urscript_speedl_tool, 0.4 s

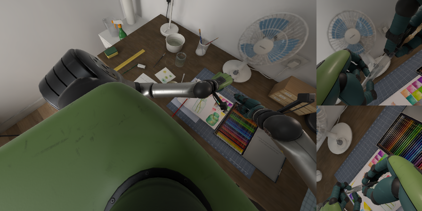R 378 450 221, -35 43 84, 77 64 -1, 3, tips 15 38 124, 23 54 125, 6 57 125, -10 43 56, -22 42 51. L 353 498 301, 46 86 22, -71 51 -49, 3, tips 17 -34 107, 19 -58 108, 6 -45 62, -10 -43 56, -22 -42 51. Camera 675, 0 93 36, 100 0 0

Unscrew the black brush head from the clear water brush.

speedl(in_tool([-0.003, -0.002, -0.001, -0.01, -0.01, -0.53]), a=5) # right
rq_move(255) # right
set_thumb([0.000, -0.015, 0.005]) # right
set_index([0.003, 0.008, 0.004]) # right
set_middle([0.001, 0.006, 0.003]) # right
set_ring([0.000, 0.000, 0.000]) # right
set_little([0.000, 0.000, 0.000]) # right
speedl(in_tool([0.000, 0.000, 0.000, 0.00, 0.00, 0.00]), a=5) # left
rq_move(255) # left
set_thumb([0.003, -0.001, 0.000]) # left
set_index([0.000, 0.000, 0.000]) # left
set_middle([0.000, 0.000, 0.000]) # left
set_ring([0.000, 0.000, 0.000]) # left
set_little([0.000, 0.000, 0.000]) # left
